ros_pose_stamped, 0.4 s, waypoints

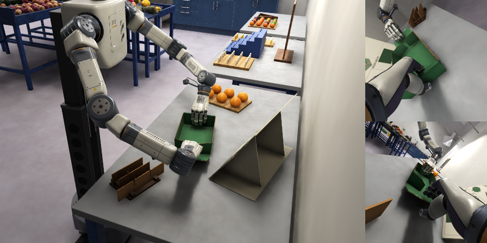R 530 -306 895, -1 47 -88, -1 88 47, 40, tips 15 19 124, 21 74 125, 4 74 125, -13 75 122, -28 77 109. L 501 30 872, -1 0 -100, 7 100 0, 10, tips 15 -31 124, 20 -58 126, 4 -55 125, -13 -53 121, -27 -52 109. Base. Camera 700 -1262 1624, -17 85 -50, 97 22 4
right_pose: {position: {x: 0.5301, y: -0.3061, z: 0.8945}, orientation: {x: 0.005, y: -0.970, z: -0.243, w: 0.002}}
right_gripper: {position: 0.0398}
right_thumb: {thumb_x: 0.0150, thumb_y: 0.0194, thumb_z: 0.1241}
right_index: {index_x: 0.0206, index_y: 0.0741, index_z: 0.1250}
right_middle: {middle_x: 0.0037, middle_y: 0.0744, middle_z: 0.1250}
right_ring: {ring_x: -0.0127, ring_y: 0.0750, ring_z: 0.1218}
right_little: {little_x: -0.0276, little_y: 0.0767, little_z: 0.1090}
left_pose: {position: {x: 0.5006, y: 0.0297, z: 0.8720}, orientation: {x: -0.037, y: -0.999, z: -0.001, w: 0.004}}
left_gripper: {position: 0.0103}
left_thumb: {thumb_x: 0.0151, thumb_y: -0.0312, thumb_z: 0.1245}
left_index: {index_x: 0.0200, index_y: -0.0576, index_z: 0.1262}
left_middle: {middle_x: 0.0041, middle_y: -0.0554, middle_z: 0.1248}
left_ring: {ring_x: -0.0130, ring_y: -0.0526, ring_z: 0.1214}
left_little: {little_x: -0.0273, little_y: -0.0519, little_z: 0.1090}
base: {forward: 0.0000, left: 0.0000, turn_left: 0.000}

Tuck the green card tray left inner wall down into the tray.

right_thumb: {thumb_x: 0.0148, thumb_y: 0.0192, thumb_z: 0.1241}
right_index: {index_x: 0.0207, index_y: 0.0743, index_z: 0.1250}
right_ring: {ring_x: -0.0127, ring_y: 0.0751, ring_z: 0.1218}
left_pose: {position: {x: 0.5005, y: 0.0297, z: 0.8721}, orientation: {x: -0.037, y: -0.999, z: -0.001, w: 0.004}}
left_gripper: {position: 0.0888}
left_thumb: {thumb_x: 0.0151, thumb_y: 0.0096, thumb_z: 0.1239}
left_index: {index_x: 0.0202, index_y: -0.1008, index_z: 0.1258}
left_middle: {middle_x: 0.0040, middle_y: -0.0976, middle_z: 0.1260}
left_ring: {ring_x: -0.0126, ring_y: -0.0979, ring_z: 0.1226}
left_little: {little_x: -0.0281, little_y: -0.0983, little_z: 0.1054}
base: {forward: 0.0000, left: -0.0001, turn_left: -0.001}
